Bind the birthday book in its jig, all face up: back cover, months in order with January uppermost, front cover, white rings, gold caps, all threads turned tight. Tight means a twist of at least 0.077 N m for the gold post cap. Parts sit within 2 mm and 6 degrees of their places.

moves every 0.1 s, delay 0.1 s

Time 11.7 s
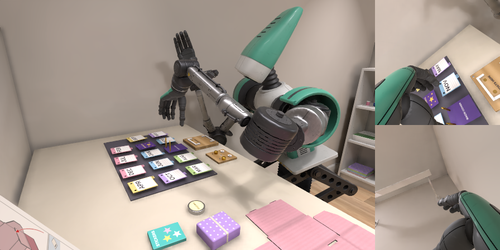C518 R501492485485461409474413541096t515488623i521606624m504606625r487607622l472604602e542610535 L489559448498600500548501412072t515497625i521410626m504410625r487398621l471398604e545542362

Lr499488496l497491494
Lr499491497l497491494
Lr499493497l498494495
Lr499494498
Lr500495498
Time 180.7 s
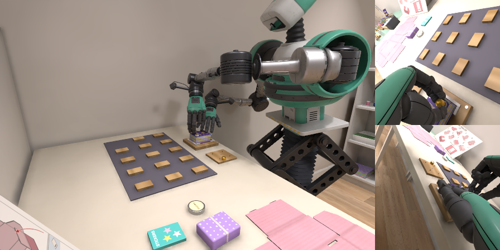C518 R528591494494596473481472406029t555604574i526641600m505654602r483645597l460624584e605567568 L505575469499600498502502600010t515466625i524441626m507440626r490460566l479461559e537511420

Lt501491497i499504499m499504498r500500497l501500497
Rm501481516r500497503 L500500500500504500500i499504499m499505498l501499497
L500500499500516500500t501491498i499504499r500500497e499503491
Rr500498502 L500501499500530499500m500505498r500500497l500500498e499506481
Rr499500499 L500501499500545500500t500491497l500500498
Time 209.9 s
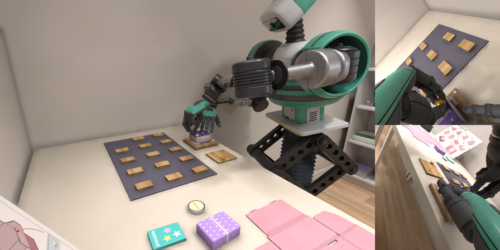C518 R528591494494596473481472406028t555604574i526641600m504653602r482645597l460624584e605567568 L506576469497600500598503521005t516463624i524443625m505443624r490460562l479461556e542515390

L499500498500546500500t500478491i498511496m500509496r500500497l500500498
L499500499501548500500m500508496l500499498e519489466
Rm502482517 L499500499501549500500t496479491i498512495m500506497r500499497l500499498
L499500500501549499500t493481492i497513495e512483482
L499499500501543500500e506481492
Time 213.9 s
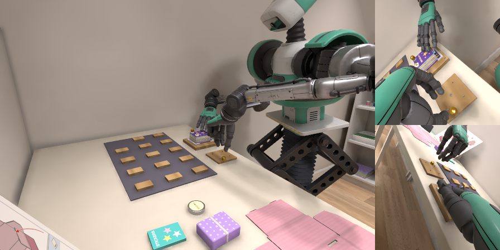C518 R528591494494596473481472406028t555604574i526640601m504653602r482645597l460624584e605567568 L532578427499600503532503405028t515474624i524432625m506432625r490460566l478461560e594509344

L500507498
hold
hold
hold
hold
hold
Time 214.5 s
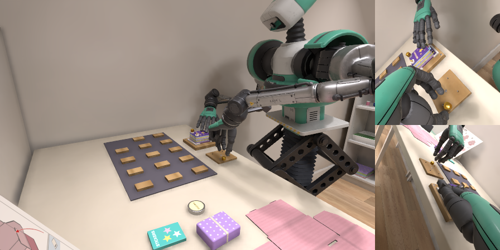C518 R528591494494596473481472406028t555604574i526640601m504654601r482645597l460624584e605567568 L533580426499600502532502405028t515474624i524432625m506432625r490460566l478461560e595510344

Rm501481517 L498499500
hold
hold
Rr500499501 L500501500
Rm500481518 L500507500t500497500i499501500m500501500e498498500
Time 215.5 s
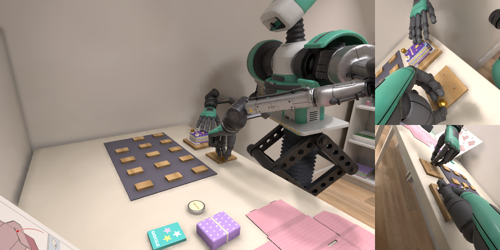C518 R528591494494596472481472406028t555604574i526640601m504654602r482645597l460624584e605567568 L533586425499600503532503405015t515466623i523436625m506436624r490460565l479461559e593511344

Rm500480517 Lt499508503l500500501
Lt500503501
Rm500482515 Lt500500501
Rm500482516 Lt500494500i500505500m500505500
hold
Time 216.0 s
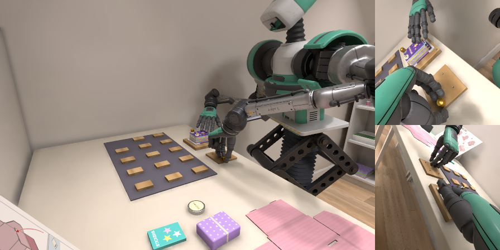C518 R528591494494596472481472406028t555604574i526640601m504653602r482645598l460624584e605567568 L533587425499600503532503405021t515471625i523435625m506435625r490460566l479461560e593511344

Lt500494500i500506500m500502500
Lt500498499i500501499
Rr500500501 Lt500495498i500502499m500503499r500500499l500500499
Rm501481517 Lt501494498r500500497l501500497
L500496500i500503499m500505498
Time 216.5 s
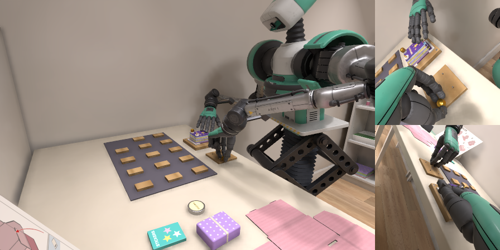C518 R528591494494596473481472406028t555604574i526640601m504654602r482645597l460624584e605567568 L533587426499600503532503405011t515465624i523440625m506437626r490460566l478461559e593511344

L500489500i499504499r500500497l501500497
L499484500t501495498i499505498m500505498r500500497
Rr500499500 L499482500t501493498i499505499m500503499r500500497l500500498
L500487500r500500497l500500498
Rm500480517r500499500 L500493500r500500497l500499498
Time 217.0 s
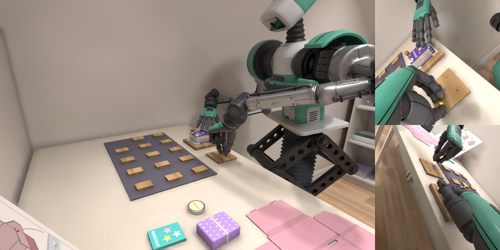C518 R528591494494596473481472406028t555604574i526640601m504654602r482645598l460624584e605567568 L533581425499600503532503405008t515464624i524441625m506440624r490460561l479461555e595510344

Rr500501499 Li499505498l500499498
Rr500501498 L499500500m500503499r500499498l500499498
Rr500501498
Rm501481516r500500498
Rr500501497 L498499502500497500500t501492498r500499499l500499499
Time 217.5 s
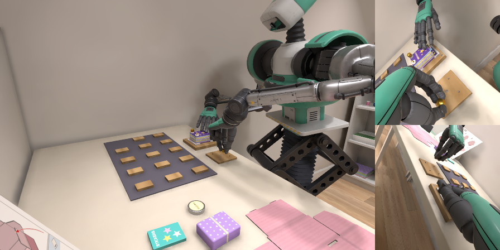C518 R528591494493596472481472406028t555604574i526641601m504653602r482644598l460624584e605567568 L533579425499600503532503405008t515464624i523441625m507440625r490459558l478460552e596510344

Rm501482516r500501497 L496496505500491500500
Rr500502496 L492492510499483500500
Rr500502495 L488488515499474500500r499499499
Rr500503494 L484486519500467500500
L483485520500464500500
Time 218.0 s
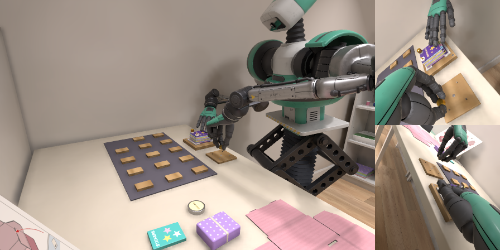C518 R528591494494596472481472406028t555604574i526641601m504653602r482646597l460624584e605567568 L530577429499600502552502415008t515464624i523441625m507440625r490458557l478459551e594509344

Ri500503496r500499501 L482485521500463500500t501490497i499506499m499504499r500499499
Rr500499502 L483487522500460500500t501488496i499506498m499505498
Rr500499503 L486491522500457500500i499507498e448498524
Rr500498503 L489496520500454500500t501488496i499508497m500506498e442500535
Rr500499502 L491498519500453501500e440502545
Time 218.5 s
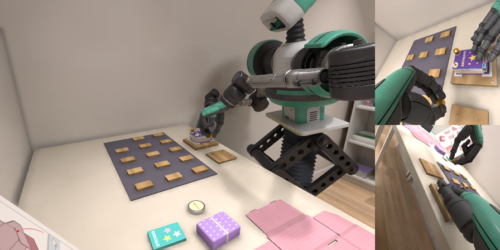C518 R528591494494596473481472406028t555604574i526641600m504654602r483646595l460624584e605567568 L522570440499600501594502467007t515463624i524441625m506441625r490457556l478458551e575508351

L492500518500452501500e443507551
L492501517499452500500e449512556
Rm500481517r500499501 L491501517499453499500e456505560
L490501518499453499500e463490562
L489501518499453499500e471478562
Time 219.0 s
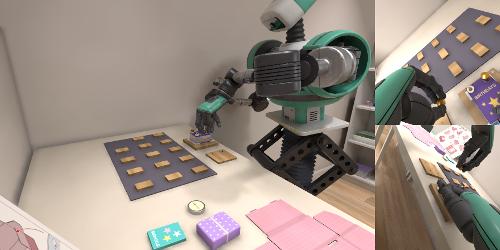C518 R528591494494596473481472406028t555604574i526641600m505654602r483645597l460624584e605567568 L517569449497600501588502548006t515463624i524442625m506441625r490457556l478458551e548511377

L488500518499453499500e480472559
L489500517499454499500e487473556
L489499517500456500500e493475551
L490503514500464500500e497482542
L493507509500477500500e499492527
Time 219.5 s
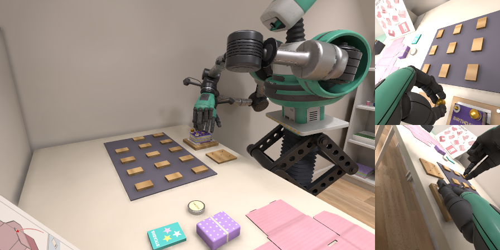C518 R528591494494596473481472406029t555604574i526641600m504654601r482645597l460624584e605567568 L512570458499600498525502597006t515463624i524442625m506441625r490457556l478458551e538498406

Rm500480517 L497510504500489500500e500498513
L499506501501496500500
Lt502492498i498505499m500503499
hold
hold
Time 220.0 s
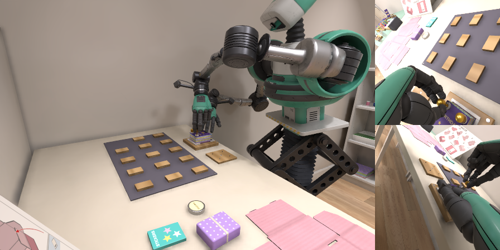C518 R528591494494596472481472406028t555604574i526641600m504653602r482645597l460624584e605567568 L510572461499600498502502600007t515463624i524442625m506441625r490457556l478458551e538496414

L498502501t501491497i499506498
L498504502
Rm501481517 L498505501
L499505500
L500504500
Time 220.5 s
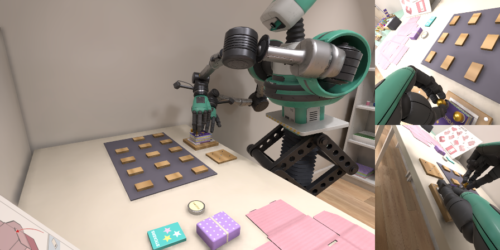C518 R528591494494596472481472406028t555604574i526641600m504653602r482645597l460624584e605567568 L510574462499600498503502600007t515463624i524442626m506441625r490457556l478458551e538497415

L500503500500502500500e499506498
L500502500500513500500
L501502499500527500500
L501501499500543500500t501489496i499507497m500504498
L500501499500554500500t501488496
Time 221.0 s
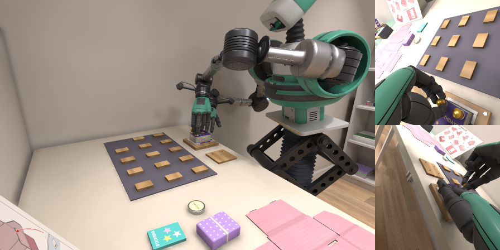C518 R528591494494596472481472406029t555604574i526641600m504654602r483645597l460624584e605567568 L510575461499600498521502598007t516463624i524442625m506441625r490457556l478458551e538497412

L500501498500559500500t501487495m500504498
L501501498500560500500
L500501498500560500500e517483454
L500501498500560500500t500487496
L500501498500560500500e525488450
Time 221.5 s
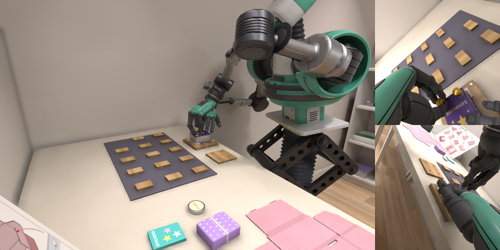C518 R528591494494596472481472406029t555604574i526641600m504654602r482645597l460624584e605567568 L510575461498600500594502534006t516463624i524443625m506442624r490457556l478458551e543489394

L500501498500560500500
Rr500499501 L499501498500559500500e524486468
L499501498501556500500e517474492
L499500499501540500500
Rr499499501 L498500499501522500500
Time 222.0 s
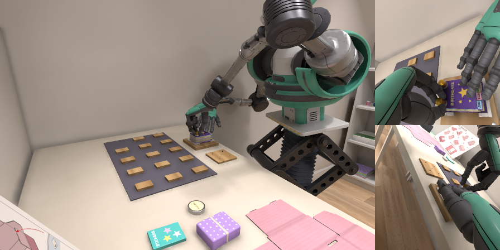C518 R528591494494596473481472406028t555604574i526641600m505653602r483645597l460624584e605567568 L511575460498600501576502435006t515462624i524442625m506441625r490457556l478458551e554481377

L498501500501512500500t501490497
L499500499501509500500t501493498i498505499m500504499
L500500499500509499500e501484518
L499500500500508500500e499494511
L498501502500508500500t501492497i499507497
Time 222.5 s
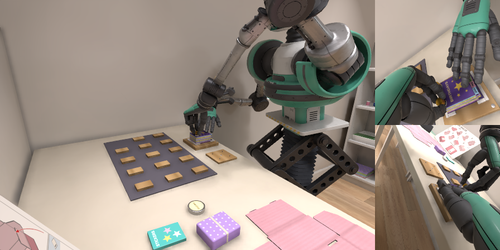C518 R528591494494596472481472406029t555604574i526641600m505653602r482645597l460624584e605567568 L511575460499600503555503417007t515463624i524441625m506440625r490457556l478458551e555470385

L498500500500509500500t501489496
Rr500500501 L499500499500510500500t501489497i499504499m500502499e500538467
L499500499500510500500t501490497
Rr501499501 L499500500500509500500t501492498m500503499
Rm500480517 L499500500500509500500i499506498e500524487
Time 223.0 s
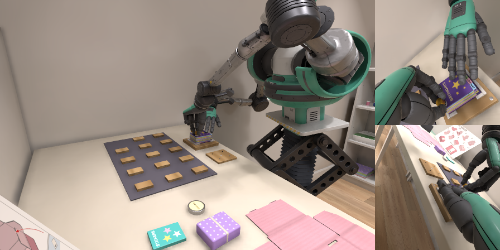C518 R528591494494596472481472406029t555604574i526641600m505653602r482645597l460624584e605567568 L510575460499600503541503409007t515463624i524442625m506441625r490457556l478458551e555484374

L499500500500509500500
L499501500500516500500e499535489
L499500500500530500500
Rm500481516 L499501499500541500500t500490497
L498501500500550500500t500489496m500504498e482531520
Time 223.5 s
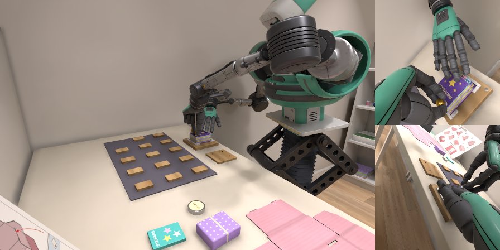C518 R528590494494596473481472406028t555604574i526641600m504653602r482645598l460624584e605567568 L510575460500600502514502401007t516463624i524442625m506441625r490457556l478458551e554499369

L498500501500556500500i499506498
L498500501500560500500m500505498e473515545
L498500501500561500500t500488496i498507497
L498500502500561501500m500505498e477503557
L499500502499560501500
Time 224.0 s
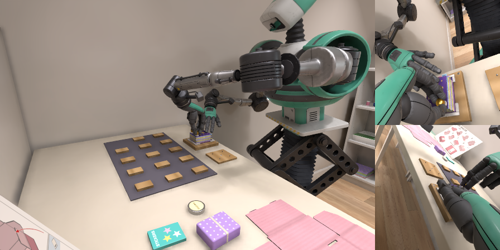C518 R528591494494596472481472406028t555604574i526641600m504653602r482645598l460624584e605567568 L509575460502600503426503433006t516463624i524443625m506441625r490457556l478458551e543511386

L499500502499560501500e487495555
Rm500482516 L499501502498560501500
L499500502498553501500t499487495i499506498
Ri500500499 L500500501498541501500e498492525
L500500501499525501500
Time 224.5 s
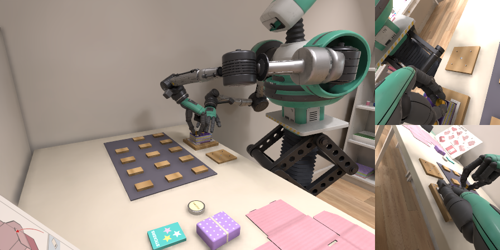C518 R528591494494596472481472406029t555604574i526641600m504653602r483645597l460624584e605567568 L509575461503600501404503529006t516463624i523443625m506441625r490457556l478458551e537511411

Ri500500499
Ri501504495
L499500500
hold
Lt498491497i499505498m500504498
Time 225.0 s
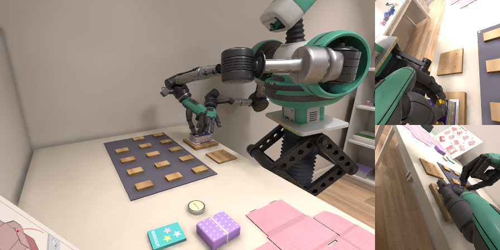C518 R528591494494596472481472406028t555604574i527640601m505653602r483645597l460624584e605567568 L509575461503600500413503549006t516463624i524443625m506441625r490457556l478458551e537509414

Ri500503496r499500500 Lt499497499i500502499m500501499
Lt500501500i500499500m500499500
Lt500501500i500499500m500499500
Lt500502500i500498500m500498500
Lt500502500i500498500m500498500
Lt500503500i499496500m500496500
Rm500482517r500499501 Lm500498500
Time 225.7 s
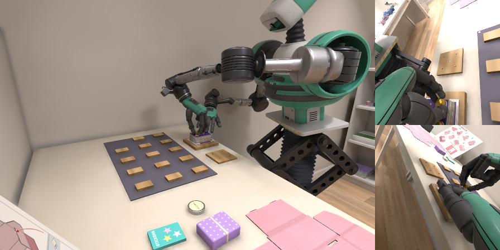C518 R528591494494596473481472406028t555604574i526640601m504653602r482645597l460624584e605567568 L509575461502600500413502549012t517466624i524440625m506438625r490457556l478458551e537509414

Lt499503500r500502502l500501502
Li500499500r500501503l500501503
Rm500483516 L499500500500498500500t499502500r500500505l501503504
Rr501500501 L499501500500487500500r500501506l501501505
L500501499500473500500r500501503
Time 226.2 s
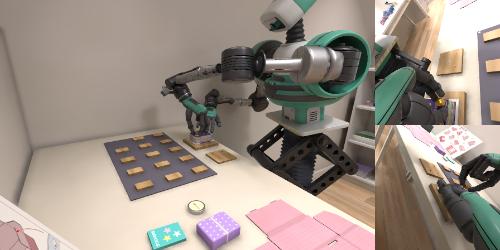C518 R528591494494596473481472406028t555604574i526641601m504654602r482645597l460624584e605567568 L509575461502600499412502548018t516469624i523436625m506436625r490458559l478460554e537509414

Rm500483515 L500500498500458500500r500500502l500499503e502505475
Rr500499500 L500500498500447500500r500500502l500500502
L499499498501441500500e509502451
Rm499482516r500499501 L500500498501439499500r500500502
Rr500500499 L500499498501439499500r500500502l501500501e519497443
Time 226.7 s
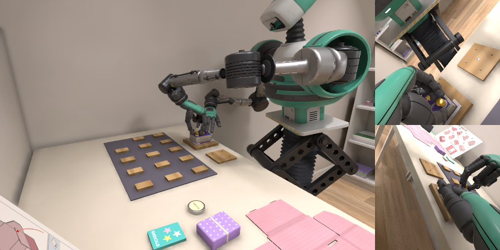C518 R528591494494596472481472406028t555604574i526641601m505653602r483644598l460624584e605567568 L509576461501600500403501475019t515470624i523436625m506436625r490459564l478461559e539511400

L501500499501440500500
Rm500483515r500501498 L501500499501440500500r500501501e527488448
L501500499501441500500
L501499500501448500500
Rr500501497 L501500501501456500500e516472482
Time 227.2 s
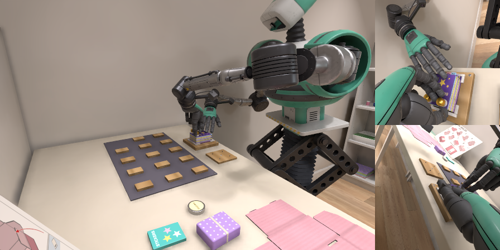C518 R528591494493596472481472406028t555604574i526641601m504653603r483644599l460624584e605567568 L509575460501600501476501403019t515470624i523436625m506436625r490460566l479461560e550507373

Rr500501497 L501500501501461500500e509458497
Rm500483514r499502496 L499500500501467501500
Rr499502495 L499501500500474500500m500498501
Rm500484514r499503494 L500501500500478499500
Rm500482516r500502495 L501500500500479499500e500476514
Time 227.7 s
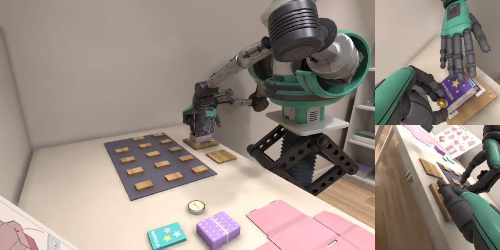C518 R528591494494596472481472406028t555604574i526641601m504653602r482646597l460624584e605567568 L510575460498600503539503408019t515470624i523436625m506436625r490460566l479461560e555488372

Rr501500501 L501500501500479500500e501501498
Rr501499502 L501501501500475500500e500529483
Rr500498504 L499500500500463500500e497546484
L498499500500450500500
Rr500499502 L497498501500443501500
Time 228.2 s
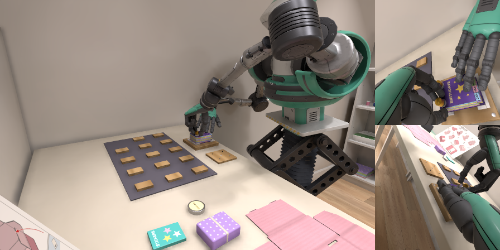C518 R528591494494596473481472406028t555604574i526641601m504653601r482646596l460624584e605567568 L511576460499600501576502435019t515470624i523436625m506435626r490460566l479461560e555492370

L499500502500441501500e473515536
Rm500482517 L499501502499440500500
L499501502499439500500e472508555
L499501502499439499500e477509555
L499500501499439500500
